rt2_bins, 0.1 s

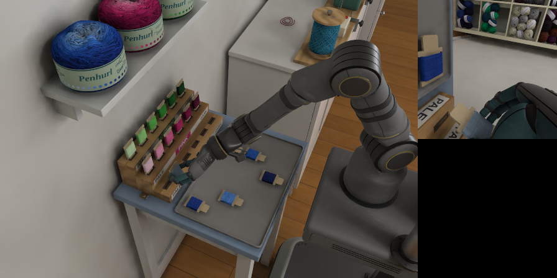R 522 182 100, 80 2 -60, 0 100 2, 30, tips 13 18 104, 18 60 105, 4 61 105. Base. Camera 184 726 922, 28 -61 -74, -91 -42 0

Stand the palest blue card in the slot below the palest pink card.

0 132 129 125 127 114 128 206 128 129 128 128 127 128 128 128 128 128 128 128
